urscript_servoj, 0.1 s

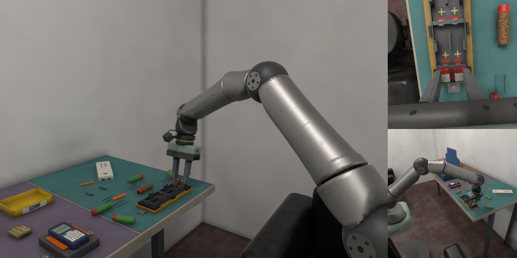R joints 30 46 10 71 4 68 -115, 620 -218 43, 0 21 -98, 100 0 0, 35. Torso joints 404. Base. Camera 60 512 436, 55 -80 -23, -82 -57 0
servoj([0.5304, 0.8088, 0.1786, 1.2333, 0.0736, 1.1938, -2.0055])
rq_move(174)
set_torso([0.404])
set_base([0.000, 0.000, 0.0000])

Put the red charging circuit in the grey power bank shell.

servoj([0.5307, 0.8116, 0.1789, 1.2382, 0.0734, 1.1863, -2.0063])
rq_move(254)
